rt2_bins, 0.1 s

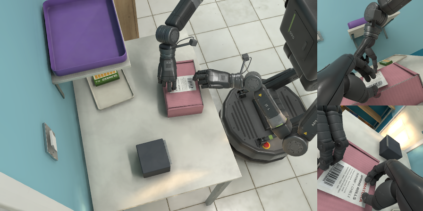R 607 -27 90, 1 0 -100, 23 97 0, 23, tips 15 28 124, 24 66 125, 6 67 125, -10 41 66, -21 39 59. L 489 -12 106, 55 -42 -72, -76 10 -65, 14, tips 15 -32 124, 23 -61 125, 6 -62 125, -10 -40 66, -21 -39 60. Base. Camera 809 612 1249, -10 -43 -90, -97 25 -2

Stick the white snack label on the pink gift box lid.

0 128 128 129 128 128 128 182 128 128 128 128 128 128 128 128 128 128 128 128 128 128 128 127 130 130 128 128 128 210 128 131 128 128 125 128 128 126 128 128 128 128 128 128 128 128 128 128
